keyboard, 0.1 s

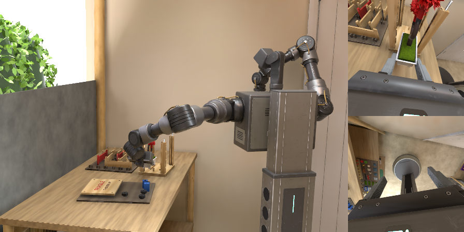R 493 329 2277, 0 100 0, 97 0 22, 110. L -126 524 1905, 21 51 83, 97 0 -25, 49. Base. Camera 618, 0 15 99, 100 -2 0

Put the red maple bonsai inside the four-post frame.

L> d4 f2 w15 x10
